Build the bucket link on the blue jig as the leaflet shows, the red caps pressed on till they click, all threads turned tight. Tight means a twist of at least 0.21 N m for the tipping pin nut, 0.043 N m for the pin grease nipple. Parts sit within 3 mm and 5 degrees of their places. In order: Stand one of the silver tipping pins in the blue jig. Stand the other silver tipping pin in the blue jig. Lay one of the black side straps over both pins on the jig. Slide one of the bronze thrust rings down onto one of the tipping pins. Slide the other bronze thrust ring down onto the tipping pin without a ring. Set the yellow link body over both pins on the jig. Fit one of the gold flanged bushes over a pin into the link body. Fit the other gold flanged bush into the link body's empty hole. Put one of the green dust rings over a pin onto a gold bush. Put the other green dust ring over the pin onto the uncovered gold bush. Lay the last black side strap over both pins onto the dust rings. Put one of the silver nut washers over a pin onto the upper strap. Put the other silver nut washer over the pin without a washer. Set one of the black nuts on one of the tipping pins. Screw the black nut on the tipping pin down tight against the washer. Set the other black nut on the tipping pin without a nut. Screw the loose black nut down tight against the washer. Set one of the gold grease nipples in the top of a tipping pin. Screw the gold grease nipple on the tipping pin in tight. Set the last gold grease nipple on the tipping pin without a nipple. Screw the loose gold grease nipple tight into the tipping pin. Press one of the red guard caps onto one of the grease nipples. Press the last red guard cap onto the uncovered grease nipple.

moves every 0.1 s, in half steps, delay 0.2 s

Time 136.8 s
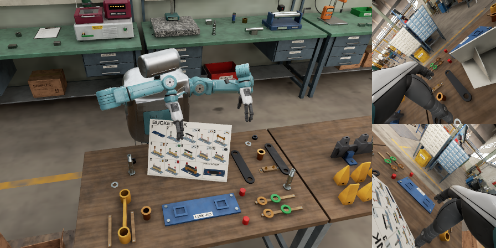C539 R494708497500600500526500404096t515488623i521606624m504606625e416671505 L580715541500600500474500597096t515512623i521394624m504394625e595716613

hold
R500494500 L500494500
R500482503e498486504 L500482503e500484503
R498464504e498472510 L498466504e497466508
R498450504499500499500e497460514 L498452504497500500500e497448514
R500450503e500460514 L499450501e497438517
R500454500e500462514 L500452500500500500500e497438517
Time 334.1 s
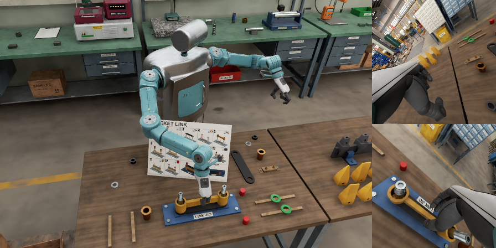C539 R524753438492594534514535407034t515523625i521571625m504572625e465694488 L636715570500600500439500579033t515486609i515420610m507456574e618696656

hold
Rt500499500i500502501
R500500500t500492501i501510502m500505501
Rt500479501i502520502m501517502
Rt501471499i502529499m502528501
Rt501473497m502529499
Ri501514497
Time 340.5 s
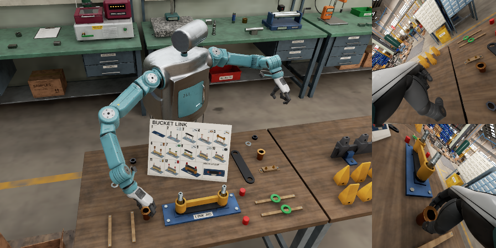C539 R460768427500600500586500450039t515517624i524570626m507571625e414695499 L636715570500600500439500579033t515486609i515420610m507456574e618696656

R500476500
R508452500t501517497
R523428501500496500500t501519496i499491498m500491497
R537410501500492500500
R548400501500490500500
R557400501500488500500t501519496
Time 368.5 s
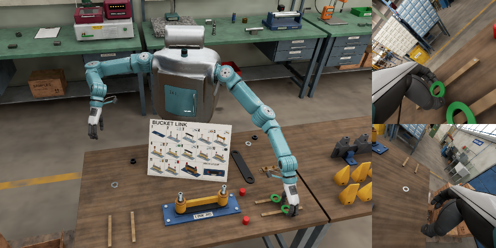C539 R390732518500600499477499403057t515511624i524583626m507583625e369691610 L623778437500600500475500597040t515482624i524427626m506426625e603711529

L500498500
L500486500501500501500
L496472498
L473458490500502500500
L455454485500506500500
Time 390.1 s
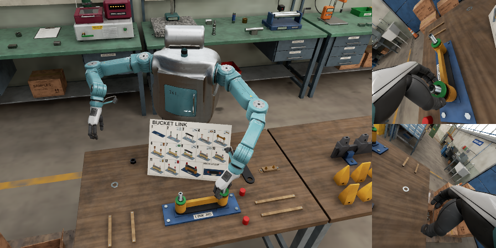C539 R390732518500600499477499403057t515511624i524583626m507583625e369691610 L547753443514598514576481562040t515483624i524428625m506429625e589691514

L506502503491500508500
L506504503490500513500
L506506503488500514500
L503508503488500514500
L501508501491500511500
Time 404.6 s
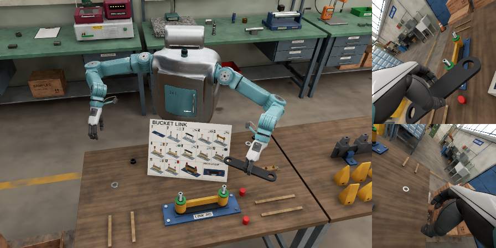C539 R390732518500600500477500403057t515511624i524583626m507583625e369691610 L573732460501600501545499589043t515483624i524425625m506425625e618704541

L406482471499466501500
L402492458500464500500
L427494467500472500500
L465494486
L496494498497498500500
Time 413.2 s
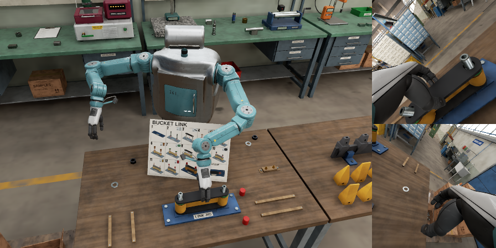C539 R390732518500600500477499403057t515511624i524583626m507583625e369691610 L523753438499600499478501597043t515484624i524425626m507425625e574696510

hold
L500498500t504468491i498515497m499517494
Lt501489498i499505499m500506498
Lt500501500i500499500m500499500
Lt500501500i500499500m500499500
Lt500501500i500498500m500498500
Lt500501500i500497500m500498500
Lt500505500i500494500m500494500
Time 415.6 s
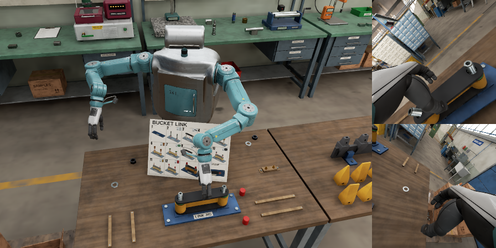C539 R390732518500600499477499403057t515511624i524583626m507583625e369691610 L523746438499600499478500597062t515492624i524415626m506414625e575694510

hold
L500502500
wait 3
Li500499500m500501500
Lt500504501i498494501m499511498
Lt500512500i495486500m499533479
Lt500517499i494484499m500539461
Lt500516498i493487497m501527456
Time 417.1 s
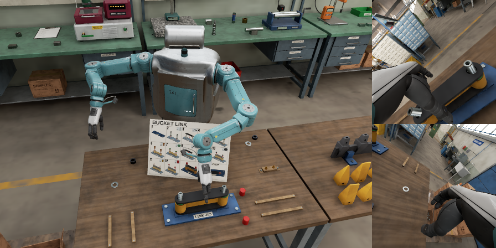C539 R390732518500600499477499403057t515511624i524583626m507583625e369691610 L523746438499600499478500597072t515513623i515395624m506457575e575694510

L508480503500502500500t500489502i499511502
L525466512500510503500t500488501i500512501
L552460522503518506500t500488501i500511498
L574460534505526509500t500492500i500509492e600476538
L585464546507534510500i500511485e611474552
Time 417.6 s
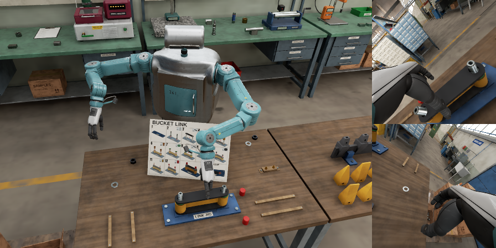C539 R390732518500600499477499403057t515511624i524583626m507583625e369691610 L528740441497600500484500599053t515501626i515409625m506457574e584692512

L588472557508536511500t500500497i501510484
L588486568508536511500t500496494i500503493
L583500575508538511500t501491487i501502496
L580508581508538511500t501489486i500500499
L561510564505528509500t501488497i501508496m500500499
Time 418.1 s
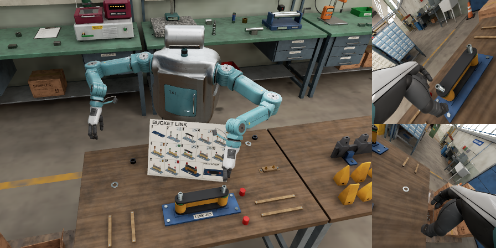C539 R390732518500600499477499403057t515511624i524583626m507583625e369691610 L551735456489599508516494599037t516491620i515421610m506457574e611687529

L530504532504514504500t499504504i500500499m500499500
L505502509t500501498i500499500m500499500
L500502500t499499497i500501500m500500499
Lt500486495i501511497m500500497
Lt500499494i500499500m500501500
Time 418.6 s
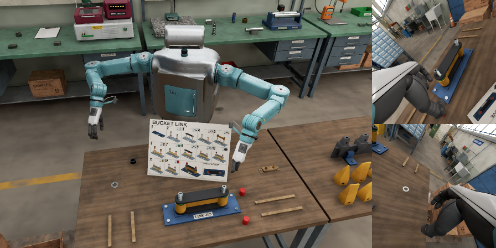C539 R390732518500600499477499403057t515511624i524583626m507583625e369691610 L558736465487598512529492595031t516485613i516423607m506456574e619686538

hold
Lm500500502
Le499508499
Le500522503
Le499526501
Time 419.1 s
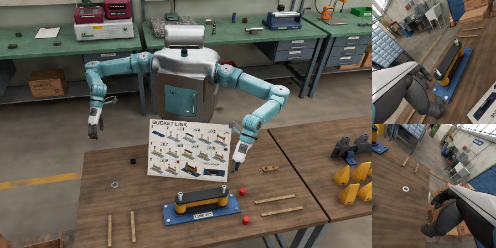C539 R390732518500600499477499403057t515511624i524583626m507583625e369691610 L558736465486598513529492595029t516484607i516422607m506456574e619686538

Le497524500
Le497528503
Le494528500
Le494534503
Le492536500
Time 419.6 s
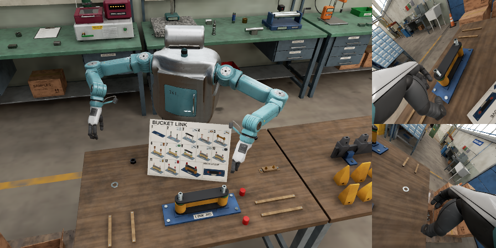C539 R390732518500600499477499403057t515511624i524583626m507583625e369691610 L558736465486598512529492595030t516484607i516422607m506456574e618693538

Le490540501
Le486544500
Le482548498
Le477550497
Le473554498
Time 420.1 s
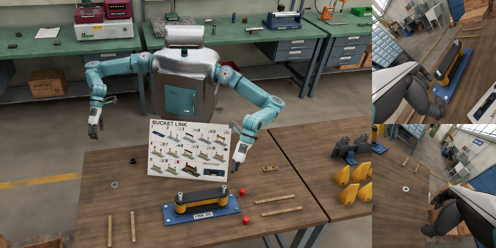C539 R390732518500600499477499403057t515511624i524583626m507583625e369691610 L558736465486598512529492595030t516484607i516422607m506456574e615704538

Le479540498
hold
L500500500
hold
hold
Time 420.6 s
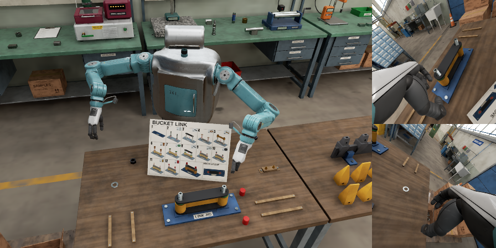C539 R390732518500600499477499403057t515511624i524583626m507583625e369691610 L559736465486598512529492595030t516484607i516422607m506456574e611712538

L530512535504516504500
L559522568505530509500
L569528584505534511500e562480588
L562532582507534510500e536508581
L558540583507534510500
L556546585507532510500
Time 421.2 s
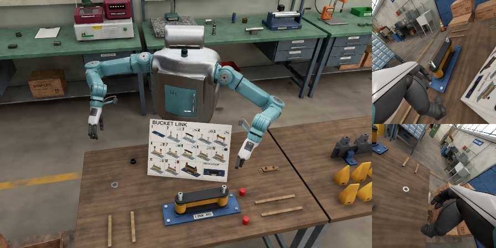C539 R391732518500600499477499403057t515511624i524583626m507583625e369691610 L569740478484597518547491588030t516484607i516422607m506456574e622709554

L553554587507532507500
L550558587507532507500
L546556589507530507500
L545554590508530509500
L542552593508532509500
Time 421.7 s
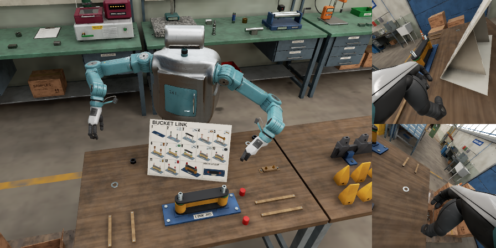C539 R390732518500600499477499403057t515511624i524583626m507583625e369691610 L583753500482594528570492571030t516484607i516422607m506456574e623720573

L540550594507532510500
L537546597505534509500
L537544600507534507500
L535540597508532509500
L532538591508530509500e503486541
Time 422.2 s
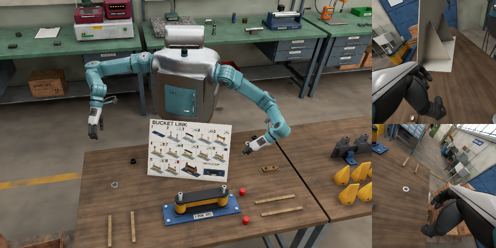C539 R390732518500600499477499403057t515511624i524583626m507583625e369691610 L594766525484592537588496548030t516484607i516422607m506456574e621723587

L528532578507526507500e506482533
L523526564506522506500e509478524
L515524541503514503500e510480513
L507524519501508501500e510484502
L503516506e506492497
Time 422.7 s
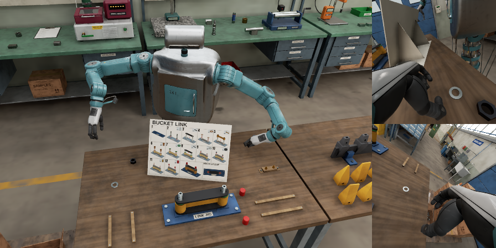C539 R390732518500600499477499403057t515511624i524583626m507583625e369691610 L602774545488588545596500527030t516484607i516422607m506456574e622719595

hold
hold
hold
hold
L496502510
L494502522
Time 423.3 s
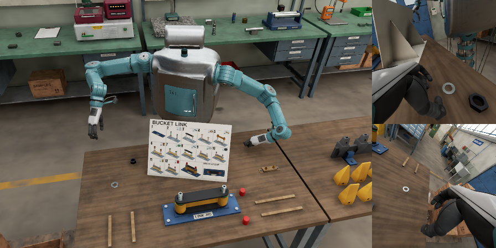C539 R390732518500600499477499403057t515511624i524583626m507583625e369691610 L602777547488588546597500525030t516484607i516422607m506456574e623718595

L489506538500498500500
L486510544
L488520534
L494528517
L500528506
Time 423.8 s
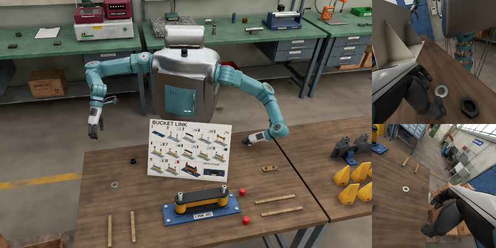C539 R390732518500600499477499403057t515511624i524583626m507583625e369691610 L600778554488588545597500525030t516484607i516422607m506456574e621719603

L501520501
L500510500
hold
hold
Lt500495499i500505500
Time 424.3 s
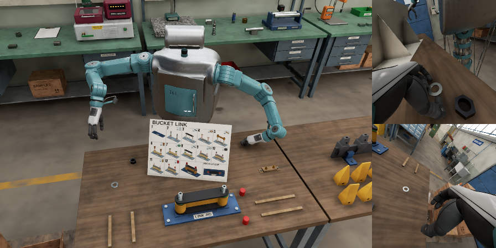C539 R390732518500600499477499403057t515511624i524583626m507583625e369691610 L600783556488588545597500525030t517484607i516422607m506456574e620720602

hold
hold
Lt500497500i500505500
Lt500497500
Li500505500
L500502500i500505500
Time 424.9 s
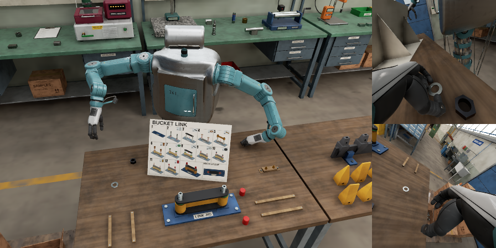C539 R390732518500600499477499403057t515511624i524583626m507583625e369691610 L600783556488588545597500525021t517479606i517429607m506456574e620720602

Lt500497500
Lt500499500i500501500
Lt500497499i501503498m500500497
hold
Lt500496499i501505498m500500497
Lm500500497
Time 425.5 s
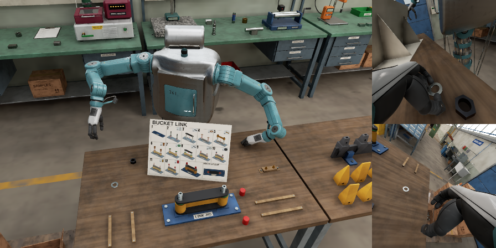C539 R390732518500600499477499403057t515511624i524583626m507583625e369691610 L600783556488588545597500525019t517477606i517431608m506456573e620720602

Lm500500497
hold
L500498500m500500497
L500492500
L499482499t499497499i500505499m500500497
L496466493500498500500t499498499i500503499
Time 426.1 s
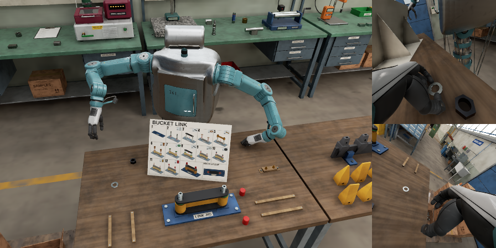C539 R390732518500600499477499403057t515511624i524583626m507583625e369691610 L600783556488588545597500525018t517477607i517431608m506456568e620720603

L492452480500494500500m501500500
L481446451500490500500m500500501
L472448424500484500500m500500502
L467448410500480500500
L467448407501480501500
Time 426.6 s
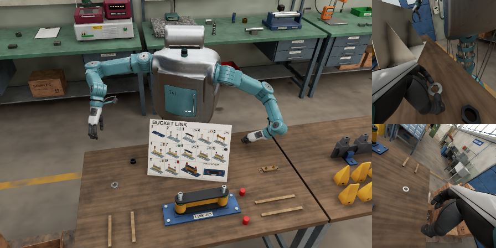C539 R390732518500600499477499403057t515511624i524583626m507583625e369691610 L597772549486588544595500530018t517477607i517431608m507456566e622718599

L467448407501480501500
L465448406500478500500
L465450406499478501500e511484434
L464452404499478501500i501504499e511476431
L464456404499478501500
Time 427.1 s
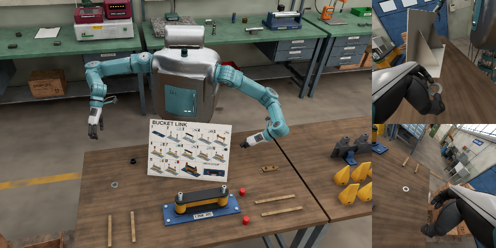C539 R390732518500600499477499403057t515511624i524583626m507583625e369691610 L587759524478588542588499548018t517477607i517431608m506456567e625717581

L464460402497478500500t500497499i501505499m500500499
L463464400497478500500m500500498
L461470399500478500500
L463476403499478501500m500499498
L467478407497478500500t500496498m500499498
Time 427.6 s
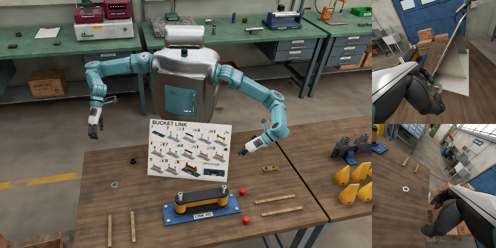C539 R390732518500600499477499403057t515511624i524583626m507583625e369691610 L577748499471588537577499563018t517477607i517431608m506456566e626708561

L467484404497478500500
L464486399497478500500
L460492394499476501500
L457494394499476501500
L457496397499478499500
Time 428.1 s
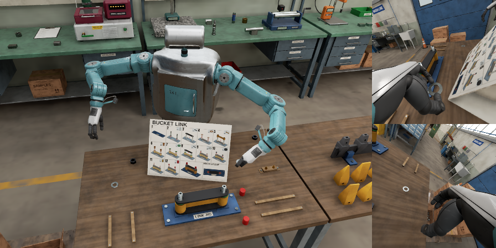C539 R390732518500600500477499403057t515511624i524583626m507583625e369691610 L567743473464588530564499577019t517477607i517431609m506455564e616709543

L458496399499478499500
L462498409499480499500
L469500424499484499500
L476502446499488499500
L482502464497492500500
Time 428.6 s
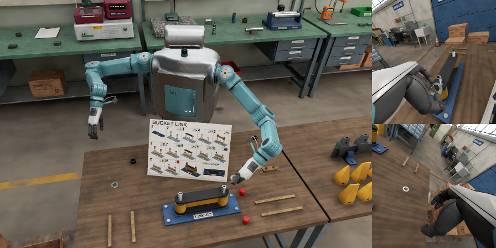C539 R390732518500600500477499403057t515511624i524583626m507583625e369691610 L557741447458588523547499588019t517477607i517431609m506455564e598710525

L489502480t500497499
L497500491499498499500t500499499i500504498
L499500499m500501502
Lm500501503
hold
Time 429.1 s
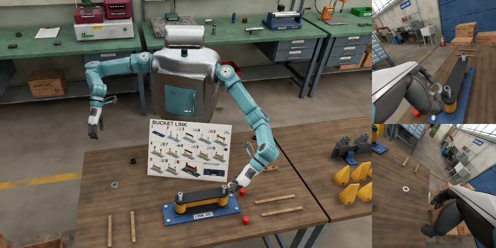C539 R390732518500600499477499403057t515511624i524583626m507583625e369691610 L554741440458588521543500590019t517477607i517431609m506455564e594709522

Lm500500502
hold
hold
L490504504500500503500
L480508508501500504500
L473514512501500507500
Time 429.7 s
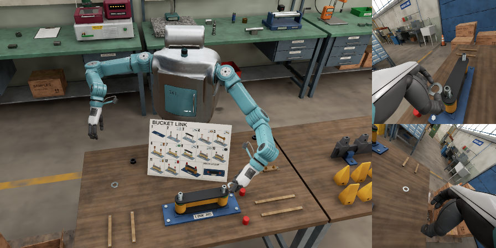C539 R390732518500600499477499403057t515511624i524583626m507583625e369691610 L553741441457588520543500590018t517477607i517431608m506456567e594710522

L469516513501500507500
L477518511
L487516507500500503500
L496512501
L499504499501500501500
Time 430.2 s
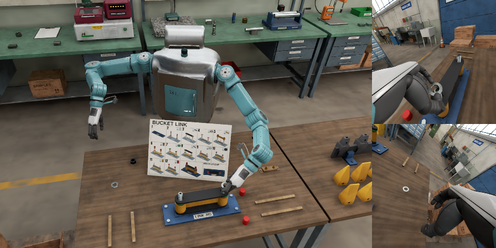C539 R390732518500600499477499403057t515511624i524583626m507583625e369691610 L547745444453586521543501590018t517477607i517431608m506456567e594714524

L500500500
hold
hold
L500502500
L500506500
L500508500
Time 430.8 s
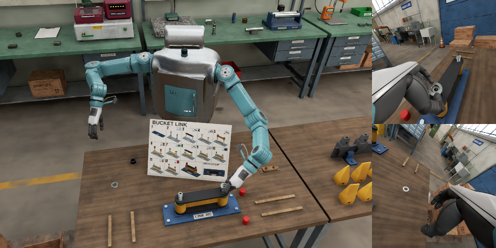C539 R390732518500600499477499403057t515511624i524583626m507583625e369691610 L547746444453585522543501590018t517477607i517431608m506456567e594714524

L500508500
hold
hold
hold
hold
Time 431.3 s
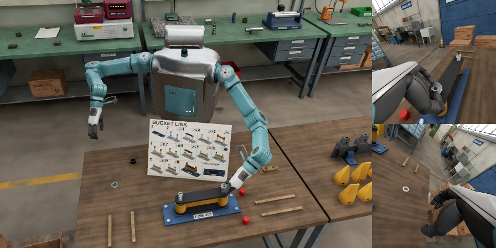C539 R390732518500600499477499403057t515511624i524583626m507583625e369691610 L547747444453585522543501590018t517477607i517431608m506456567e594715524

hold
L500508500
L500518500
L500528500
L501538501
L500542500
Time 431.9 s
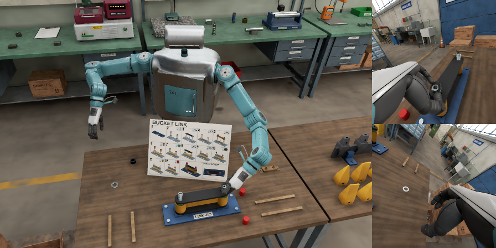C539 R390732518500600499477499403057t515511624i524583626m507583625e369691610 L547749444452585521543502590018t518477606i517431607m506456567e593716524

L497534500t497498500
L500508500t500497500i501503500m500500499
L500502503t500497500i500503500
Lt501497499m500500498
Lt500497499i500503499m500499498
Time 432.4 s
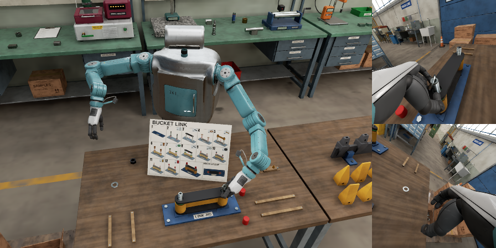C539 R390732518500600499477499403057t515511624i524583626m507583625e369691610 L547755444453585522543501590013t517474606i518435607m506456567e592717525

Lt500497500i500503499m500499498
Lt500497500
Li500503499m500500499
Lt500498500m500500499
Li500503500
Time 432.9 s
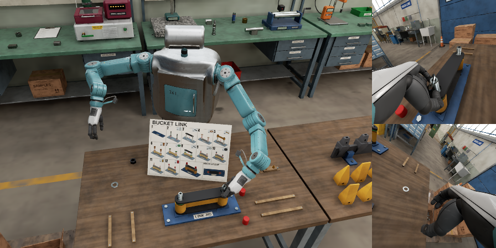C539 R390732518500600499477499403057t515511624i524583626m507583625e369691610 L547755444453585522543501590008t517470605i518438607m506455565e592717525

Lt500502501i500499501m500501501
Lt498510504i498490503m500501505
Lt497514505i497482504m500500506
Lt497515504i498482503m500500506
Lt498513502i498486502m500500506
Lt497512501i499490501
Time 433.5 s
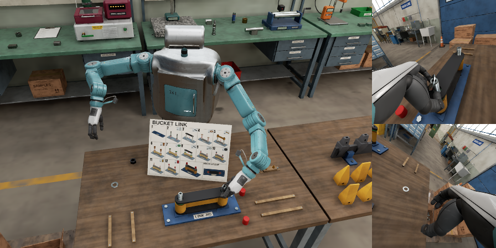C539 R390732518500600499477499403057t515511624i524583626m507583625e369691610 L547754444452585521543501590021t516478609i516427610m506456569e592717525

Lt497510501i499497500
Lt499504499i501503498
L499494499500504497500t501496499i501506500
L500488497503510494500t502495499i501503499
L499484496507516490500t501496499i500502499
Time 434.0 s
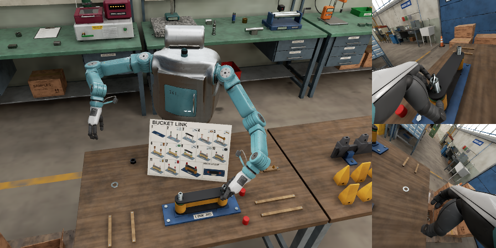C539 R390732518500600499477499403057t515511624i524583626m507583625e369691610 L547755444453586522543501590038t514491609i515418610m506456574e592717524

L500482497507518487500
L502480496506520486500
L500480494506520486500
L499482496507518487500
L499486499504512490500
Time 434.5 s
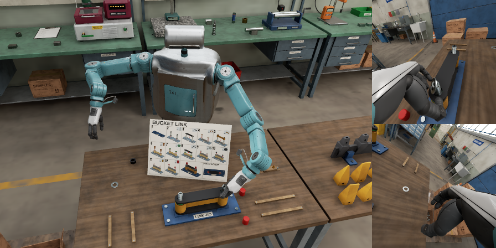C539 R390732518500600499477499403057t515511624i524583626m507583625e369691610 L548751443466588532556491583032t516486608i515421609m506456574e584708516

L501492499503506494500
L501498499
L500500500500502500500
hold
hold
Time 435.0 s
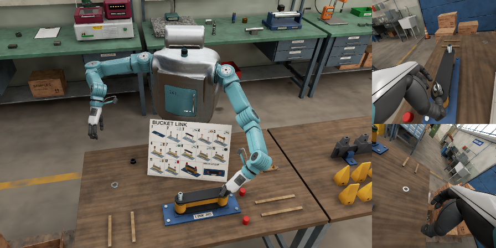C539 R390732518500600499477499403057t515511624i524583626m507583625e369691610 L548749443473589538561485578032t516486608i515421609m506456574e579703513

Lt500498498i500501498
Lt501495498i501505498
hold
Lt501495500i501505500
Lt501496500i501505500
Lt500497500i500505500
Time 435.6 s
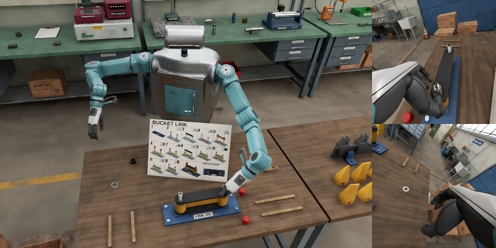C539 R390732518500600499477499403057t515511624i524583626m507583625e369691610 L548748443473589538562486577025t516481606i516426607m506456574e579703513

Lt500498500i500505500
Lt500498500i500505500
Li500505500
Lt500501500i500501500
Lt500499499i500502498m500500499
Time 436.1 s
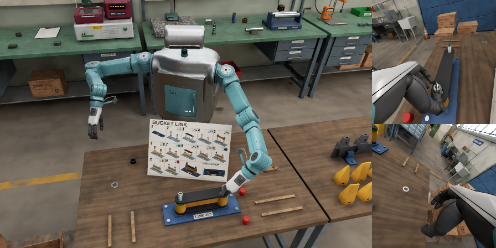C539 R390732518500600499477499403057t515511624i524583626m507583625e369691610 L548748443473589538562486577018t517477607i517431608m506456574e579703513

Lt500497499i501503498m500500497
hold
Lt500497500i501505499m500500497
Lm500500497
Lt500497499m500500497
